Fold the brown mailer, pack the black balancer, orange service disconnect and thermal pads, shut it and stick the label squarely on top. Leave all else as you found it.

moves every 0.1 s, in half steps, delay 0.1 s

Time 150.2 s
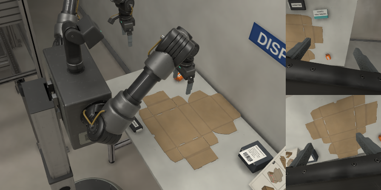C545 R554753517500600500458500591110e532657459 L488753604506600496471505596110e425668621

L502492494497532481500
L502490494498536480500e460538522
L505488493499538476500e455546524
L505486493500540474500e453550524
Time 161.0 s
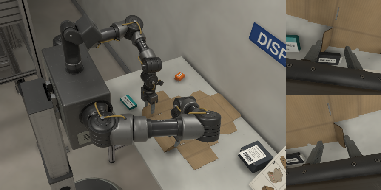C545 R551828492496600509547510412054e569728435 L522828546505599491547489412059e495732602

R482528533533498520500 L519528465465500485500
R483536530531500520500 L518536468468500484500
R484538528528502516500 L516538472472500484500
R482530532527502514500e491548470 L518528468474500485500
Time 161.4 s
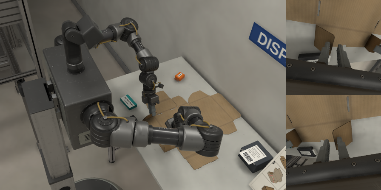C545 R546831501482593533544538419020e568737425 L526831537517593466544462418020e487742610

R484532528525500513500 L515532474476500485500
R487536521521500511500 L511536479479500487500
R492536514512500507500 L508536486488498493500
R497524507504500502503 L505524493496498498503
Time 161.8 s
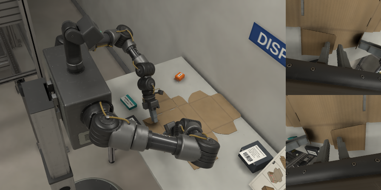C545 R543837507474584547540554426020e566748420 L529837531525584452539446426020e480755612

R508478490493500495500 L495480511507500503500e512468503
R521434472482500490512 L489434532518500508513
R543420466477502484500 L495420554526500511500
R561432469475502481512 L505430570528498512525
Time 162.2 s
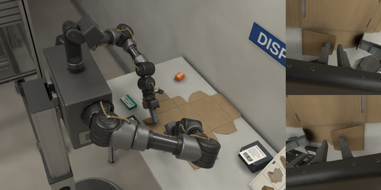C545 R544837506475585547540553426030e567744420 L530837532526584453540447425020e482749613

R584454481476502479500 L527454581528496510500
R603476493478504480512 L547476589530496506537
R608500500482504481500e503468549 L559500592528498505500
R607520504484502480511e500484556 L562518589524498504520
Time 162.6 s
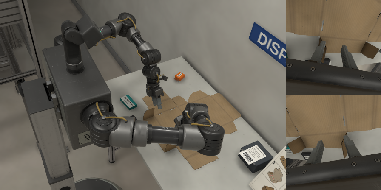C545 R561824501490595531545532417057e569730425 L534824550520594474545468417048e486734613

R604532507486502481500 L563532583523498503500
R597540511487502484507 L561540576521498502507
R594544518487502484500 L564546570519498501500
R593546526491502485505 L570546566518498499505
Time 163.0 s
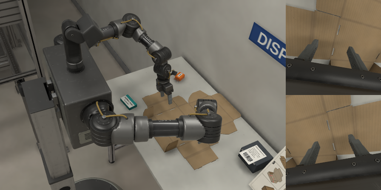C545 R583830502502598520547517413075e569730437 L548830568518598490546483413075e492733606

R590552529493500486500 L572550561514498497500
R580554527494500489500 L567554552512498498500
R551548519 L545550532507500499500
R520540509 L519540512
